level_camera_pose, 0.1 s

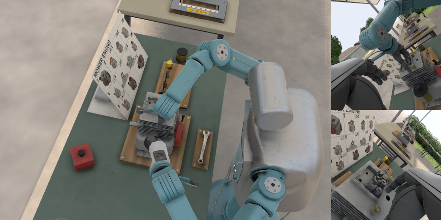R 92 1138 799, -1 100 0, 21 0 98, 60, tips 15 -6 124, 15 93 125, 6 44 74. L 63 1041 565, -8 94 33, 22 34 -91, 82, tips 15 2 125, 21 -96 126, 4 -96 125. Base. Camera 2169, 7 81 58, 100 -9 0
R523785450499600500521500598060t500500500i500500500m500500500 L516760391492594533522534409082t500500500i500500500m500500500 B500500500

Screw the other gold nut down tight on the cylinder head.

R523785450500600500500500600045t500511498i500490489 Lm500499500
